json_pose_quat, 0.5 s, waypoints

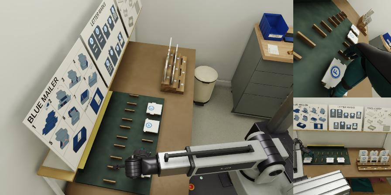R 593 -131 66, -7 2 -100, -35 -94 1, 93, tips 15 -13 120, 21 107 117, 4 109 121, -12 109 117, -29 105 96. Base. Camera 676 371 1139, -14 -65 -75, -98 18 3
{"arm": {"position": [0.593, -0.131, 0.066], "rotation": [0.002, -0.983, 0.180, 0.036], "gripper": 0.093, "thumb": [0.015, -0.013, 0.120], "index": [0.021, 0.107, 0.117], "middle": [0.004, 0.109, 0.121], "ring": [-0.012, 0.109, 0.117], "little": [-0.029, 0.105, 0.096]}, "base": [0.000, 0.000, 0.000]}

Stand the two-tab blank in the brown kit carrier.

{"arm": {"position": [0.595, -0.127, 0.058], "rotation": [0.007, -0.983, 0.179, 0.041], "little": [-0.028, 0.105, 0.096]}}
